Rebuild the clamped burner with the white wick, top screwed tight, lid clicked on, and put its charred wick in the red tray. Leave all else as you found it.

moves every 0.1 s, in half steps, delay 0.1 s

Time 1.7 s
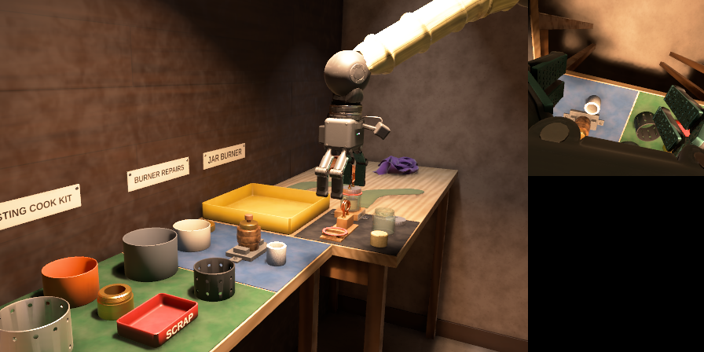C513 R544558477501600500448500414112e647451511

hold
R500496500
R500484500e500484500
R500470500e500468500
R500456500e500458500
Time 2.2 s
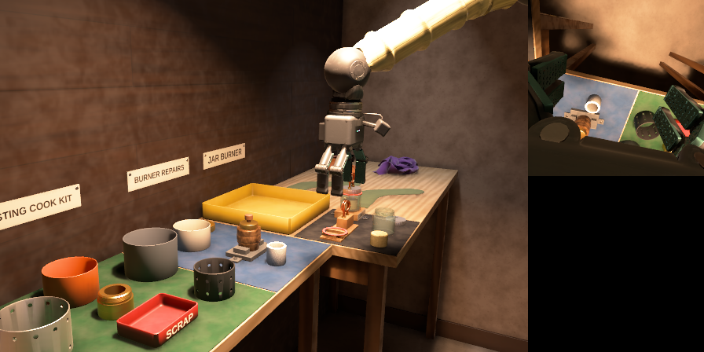C513 R544556477501600500448500414112e647449511

R500448497e504456499
R500448500e504456499
R500456500e500458500
R500462500e497458500
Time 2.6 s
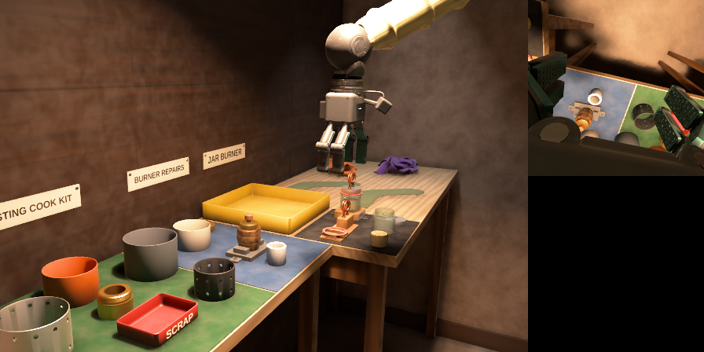C513 R544545477501600500448500414112e648440511

R499460498e499458498
R502460499e500460500
R502460499e500460500
R500460500e500460500
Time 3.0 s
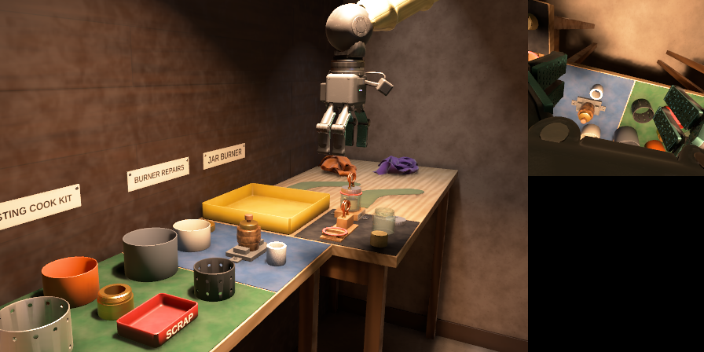C513 R544537477501600500448500414112e648431511

R500460500e500460500
R500466500e497462503
R500478500e494468502
hold
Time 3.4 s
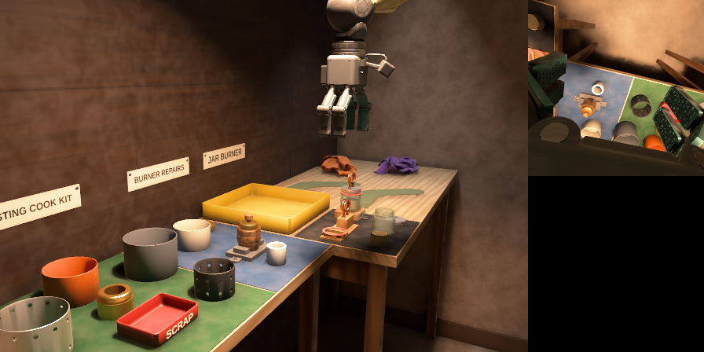C513 R544529477501600500448500414112e647423511

hold
hold
hold
hold
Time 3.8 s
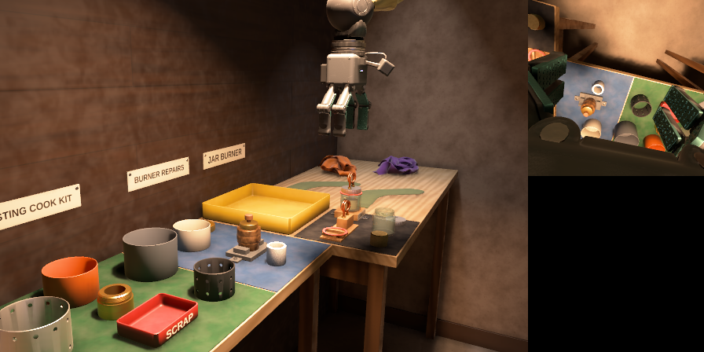C513 R544529477501600500448500414112e647421511

R499498498 B502500502
B512500512
B526501527
R490504500 B534501536
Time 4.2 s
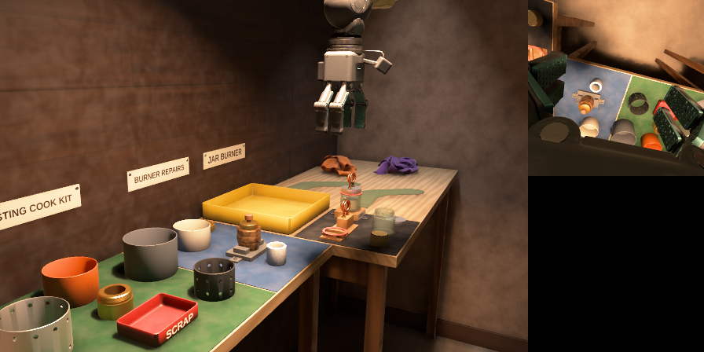C513 R540528475500600500450500413112e644421512

B532501534
B521500522
R512492497
hold
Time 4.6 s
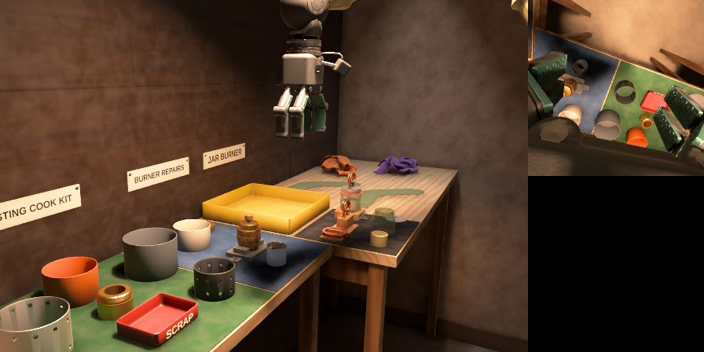C513 R522529469502600500458501409112e623421513

R507496500
hold
hold
hold
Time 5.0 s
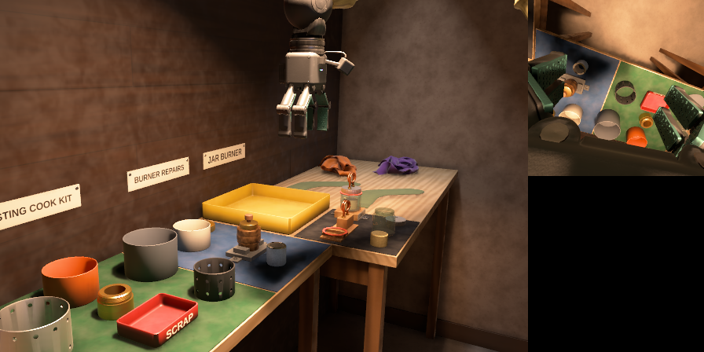C513 R523529469501600500458500409112e623421514

hold
hold
hold
hold
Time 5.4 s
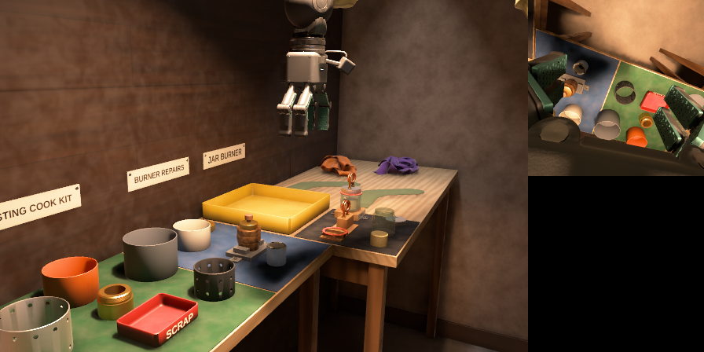C513 R524528469501600500458500409112e623421514

R491512513500508500500
R481526529500516500500
R470542546498526501500
R464552559498532501500
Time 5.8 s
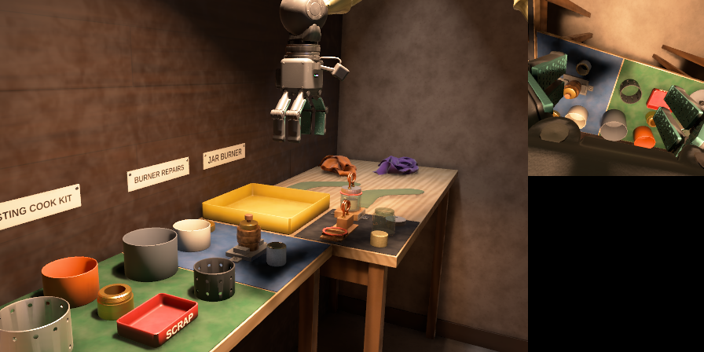C513 R521532473501600500450500413112e621421514

R460556564501536502500e464522504
R457558566501538502500
R457560566501538502500
R458560567500538500500
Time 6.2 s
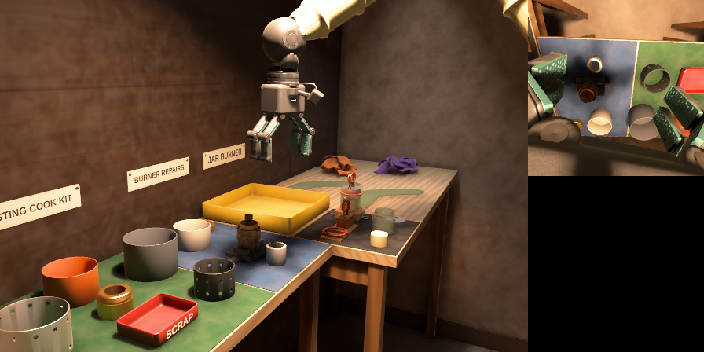C513 R512545487501600499429500430112e613426515

R457558566501538502500
R457558566501538502500e454532503
R458560565501538502500e454536506
R458560567501536502500e454538506
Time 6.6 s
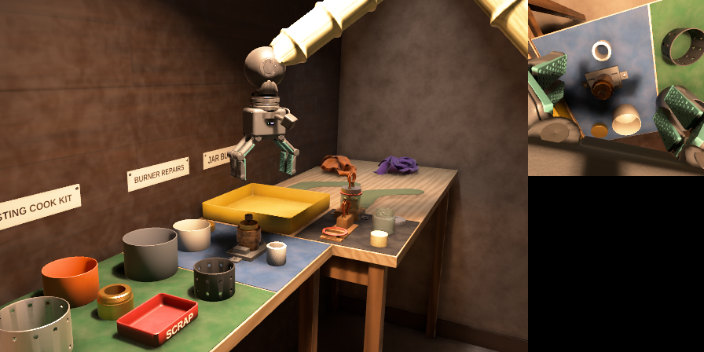C513 R503558501501600499412500453112e604433515

R458556565501536502500e454540503
R463552557503534501500e457538504
R471540544503526501500e466532503
R480528532501518502500e478522502
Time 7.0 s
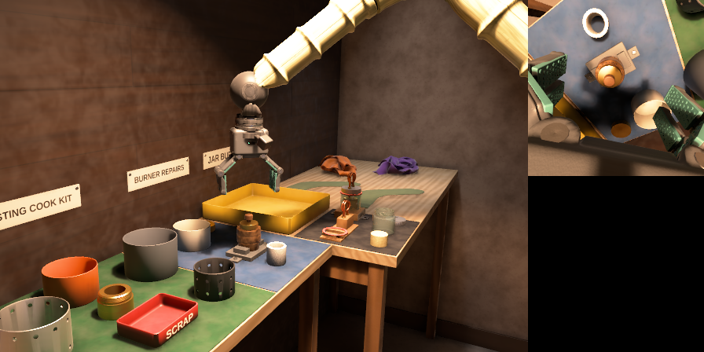C513 R495570514501600500403501477112e594442517

R491512515
hold
hold
hold
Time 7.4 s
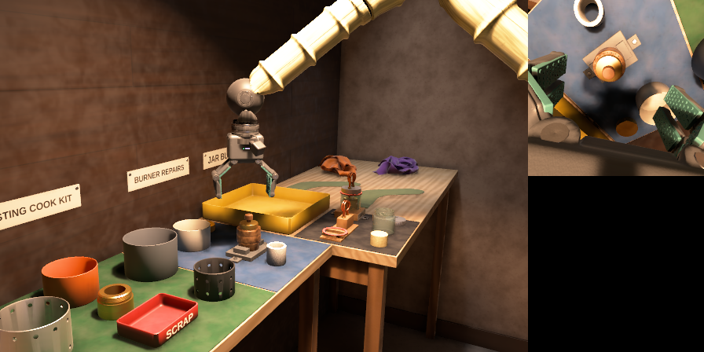C513 R493572517500600500402500482112e591445517

R499500498
Re506512527
Re512524556
R501500502e515532569
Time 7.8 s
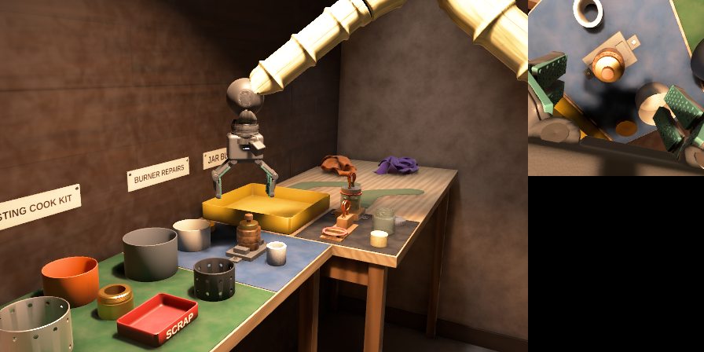C513 R493572517500600500402500482112e592447523

Re517536570
Re515542569
Re514544567
Re513550565
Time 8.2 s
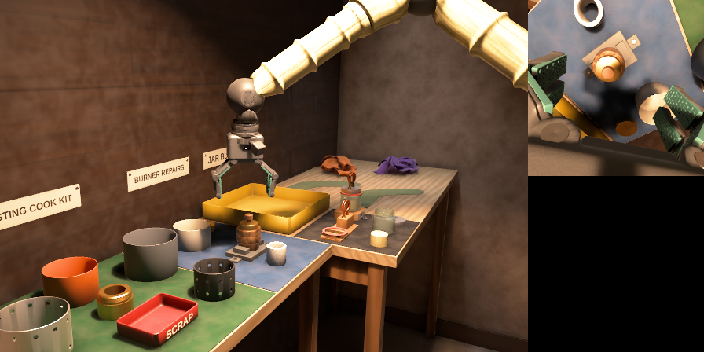C513 R493572517500600500402500482112e595453534

Re513554565
Re511558562
Re509560558
R501502497e510564556
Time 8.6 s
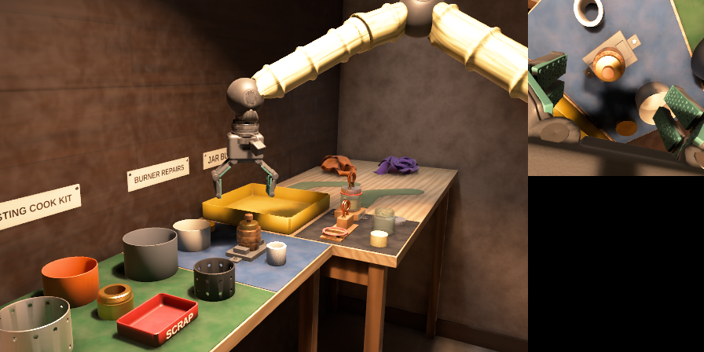C513 R493572517500600501402500482112e598464548

R502502499e508558545
Re505534526
hold
hold
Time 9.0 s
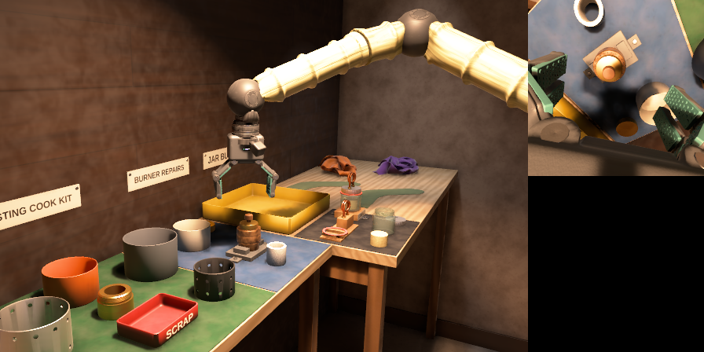C513 R493573518500600500402500482112e599475557

hold
hold
R505510504499510498486
R509524503499518498469
